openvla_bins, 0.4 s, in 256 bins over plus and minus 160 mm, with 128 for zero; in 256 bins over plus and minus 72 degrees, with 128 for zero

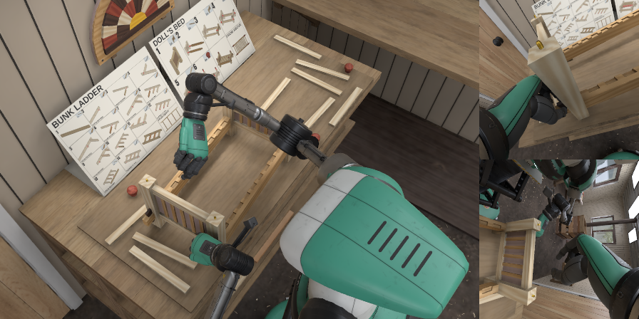R -143 26 1178, -52 67 53, 38 74 -56, 11, tips 15 29 124, 15 65 125, 6 43 74, -10 40 66, -22 39 59. L -81 249 1297, 5 36 93, 87 44 -22, 6, tips 15 -31 124, 16 -62 126, 7 -43 72, -10 -40 64, -22 -40 58. Base. Camera 1320, 0 -58 -82

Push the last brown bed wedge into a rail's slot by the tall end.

128 128 128 128 128 128 30 128 128 128 128 128 128 128 128 128 128 128 128 128 128 128 128 125 126 128 128 128 16 128 128 128 128 128 128 127 128 129 128 128 129 128 128 129 128 128 128
